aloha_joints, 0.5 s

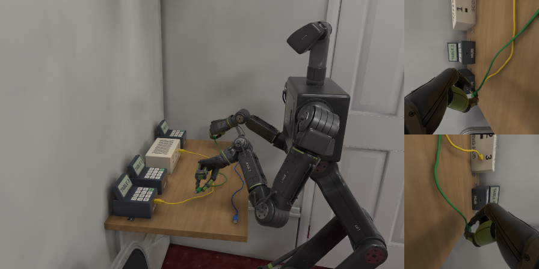R joints -10 18 30 116 18 -59 -55, 403 -506 52, 24 -66 -71, 94 34 0, 4, tips 17 33 124, 17 58 126, 7 45 62, -10 43 56, -22 41 51. L joints 22 14 -59 121 -27 -101 5, 417 88 77, 34 62 -71, -87 49 0, 4, tips 15 -33 124, 16 -58 126, 7 -45 62, -10 -42 56, -22 -42 51. Torso joints 435. Base. Camera 297 1283 757, 9 -93 -36, -99 -10 1
[0.379, 0.242, -1.026, 2.105, -0.477, -1.763, 0.092, 0.04, 0.015, -0.033, 0.124, 0.016, -0.058, 0.126, 0.007, -0.045, 0.062, -0.010, -0.042, 0.056, -0.022, -0.042, 0.051, -0.171, 0.308, 0.531, 2.029, 0.322, -1.037, -0.958, 0.04, 0.017, 0.033, 0.124, 0.017, 0.058, 0.126, 0.007, 0.045, 0.062, -0.010, 0.043, 0.056, -0.022, 0.041, 0.051, 0.435, 0.000, 0.000, 0.000]

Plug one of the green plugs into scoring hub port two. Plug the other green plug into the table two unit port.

[0.499, 0.106, -1.113, 1.931, -0.308, -1.523, -0.038, 0.00, 0.017, -0.048, 0.119, 0.019, -0.041, 0.120, 0.007, -0.045, 0.062, -0.010, -0.042, 0.056, -0.022, -0.042, 0.052, -0.225, 0.573, 0.497, 1.869, 0.869, -0.927, -1.296, 0.00, 0.018, 0.048, 0.120, 0.019, 0.043, 0.120, 0.007, 0.045, 0.062, -0.010, 0.042, 0.056, -0.021, 0.041, 0.051, 0.435, 0.000, 0.000, 0.000]
